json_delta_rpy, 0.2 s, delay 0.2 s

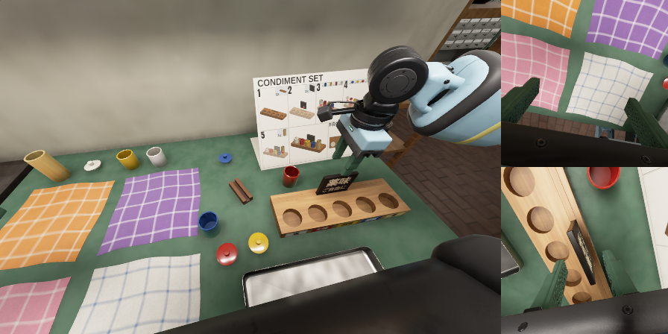R 444 -306 153, 1 -1 -100, 99 -17 1, 46. L 359 330 280, -1 0 -100, 0 -100 0, 110. Base. Head -12 48. Camera 206 -16 464, 65 -14 -74, -21 -98 0

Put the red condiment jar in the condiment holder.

{"right": {"position": {"x": 6.5, "y": 10.9, "z": -0.6}, "rotation": {"roll": 0.0, "pitch": 0.0, "yaw": -6.9}, "grip": 0.50}}
